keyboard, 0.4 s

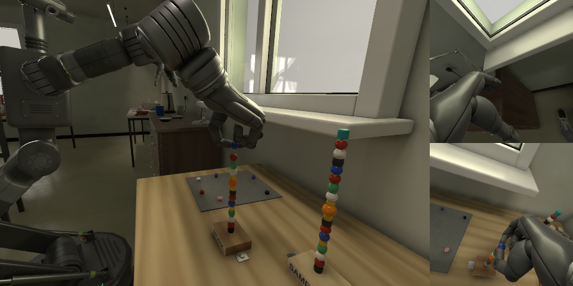R 42 105 364, -4 95 30, 99 0 11, 3, tips 18 33 107, 18 58 109, 6 44 66, -10 41 60, -21 40 54. L -248 -47 1020, 0 100 0, -74 0 -67, 96, tips 15 12 123, 21 -106 124, 4 -106 125, -13 -107 122, -28 -104 102. Camera 315, 0 25 97, 100 -2 0

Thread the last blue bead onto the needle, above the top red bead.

R> f3 w1 i1 x3 L> w1
